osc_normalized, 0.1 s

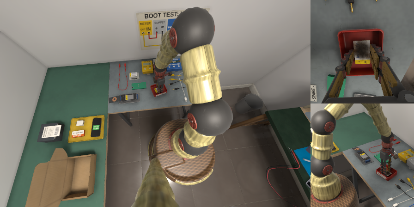R 496 27 35, -1 0 -100, -99 -11 1, 41. Camera 34 178 878, 37 -10 -92, -24 -97 0

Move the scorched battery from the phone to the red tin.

[0.001, -0.002, -0.012, 0.012, 0.004, 0.003, 0.23]
